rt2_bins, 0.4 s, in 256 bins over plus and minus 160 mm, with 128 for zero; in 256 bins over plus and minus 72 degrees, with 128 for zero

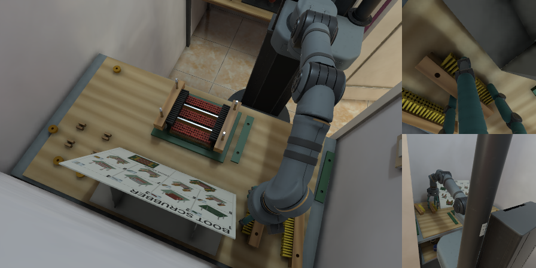R 714 33 32, -1 0 -100, 0 -100 0, 80. Base. Camera 886 -119 838, -40 -11 -91, -37 93 5

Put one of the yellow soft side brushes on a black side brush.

0 128 128 137 128 128 128 116 128 128 128
